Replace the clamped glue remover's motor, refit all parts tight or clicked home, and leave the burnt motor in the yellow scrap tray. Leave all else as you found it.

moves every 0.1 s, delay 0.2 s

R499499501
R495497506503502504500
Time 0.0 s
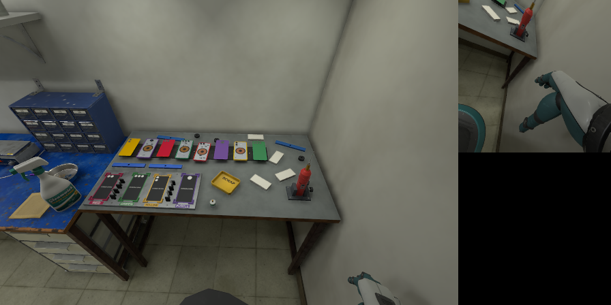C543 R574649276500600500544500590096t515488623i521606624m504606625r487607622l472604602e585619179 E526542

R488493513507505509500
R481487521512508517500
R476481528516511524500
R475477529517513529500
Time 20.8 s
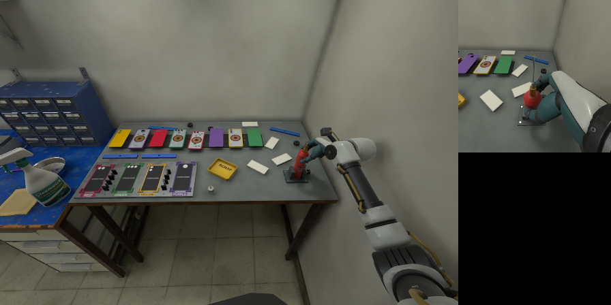C544 R574640392447584515529501596042t516517624i524574625m506576625r491541557l478540551e589614281 E487542

R499498499t500502500l500500503
Rl500500503
Rt500501500r500500502
Rl500500502
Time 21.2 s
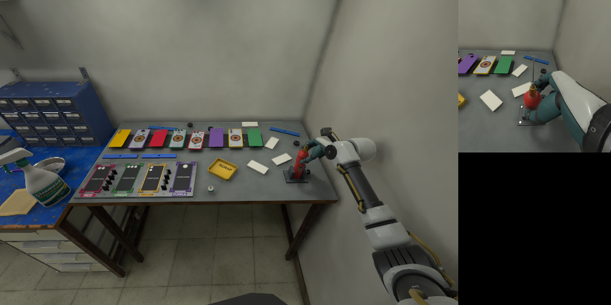C544 R574640392447584515529501596044t515517624i524576625m506576625r490540564l479539556e590614281 E487542

Rr500500501
R499497499500505500500
R498497498500513500500
R497498496500523499500
R497498496500532499500
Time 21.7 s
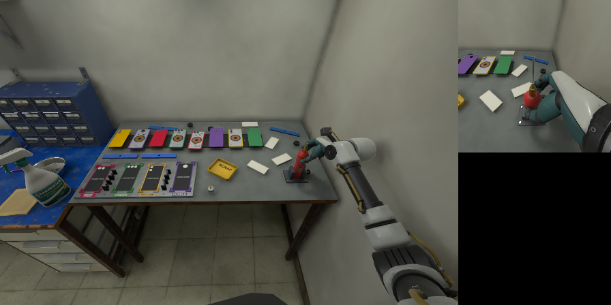C544 R575640392448584517531501595043t515517624i524576625m506575625r490540566l478539559e589614280 E487542

R497498496500538500500
R496499497500542500500
R496498498500544500500
R495499498500547500500
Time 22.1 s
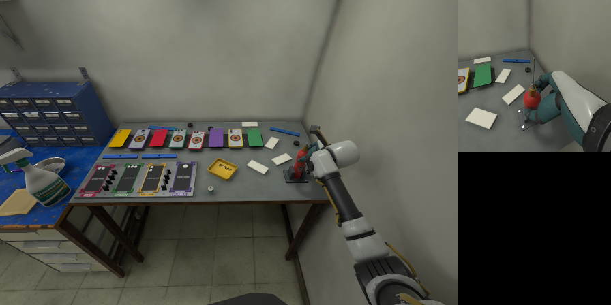C544 R574640392459584536568501574043t515517624i524576625m506575625r490540566l478539559e579623278 E487542

R495499498499550499500
R494499499499550499500
R494498500499549499500
R495498500500544499500t500505500i500496500m500496500
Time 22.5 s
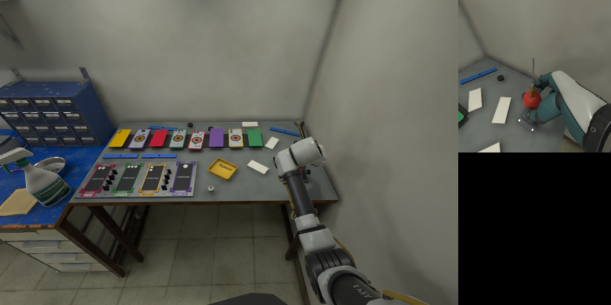C544 R575640392491584554599501515043t515517624i524576625m506575625r490540566l478539559e554627286 E487542

R496497499500535499500
R497497498500524500500t500505500i500496500m500496500
R498497499500513500500t501503500i500499500m500499500
R500498499500502500500t502513497i500496499m500495498r500500498l501500499
